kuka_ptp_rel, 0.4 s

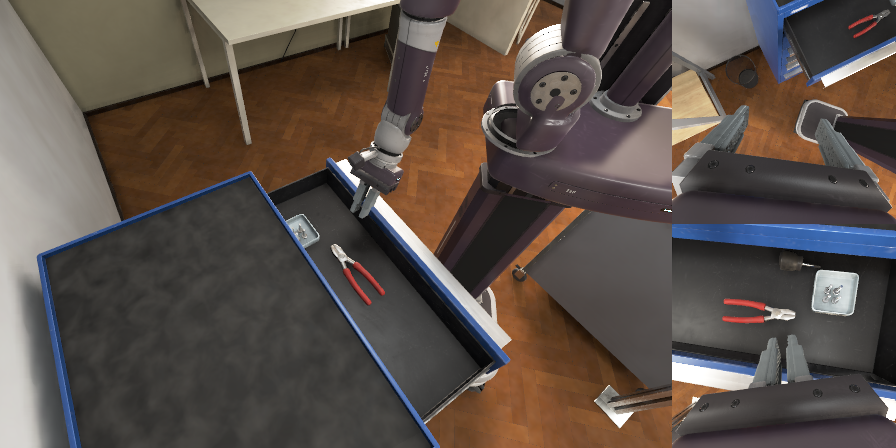R joints 98 6 80 96 114 25 -5, 116 -437 126, 37 -20 -91, -46 -89 1, 14. L joints -8 11 36 98 47 34 67, 430 45 295, 10 -42 -90, -99 -16 -3, 94. Torso joints 893. Camera 597 -423 724, -58 -8 -81, -21 98 5

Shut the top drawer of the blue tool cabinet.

R: PTP_REL {A1 9.67, A2 -7.85, A3 7.93, A4 8.85, A5 -1.80, A6 -0.82, A7 -22.49}
L: PTP_REL {A1 -0.03, A2 0.11, A3 0.81, A4 -0.45, A5 0.53, A6 -0.34, A7 -0.62}
SET_torso({t1 3.9})
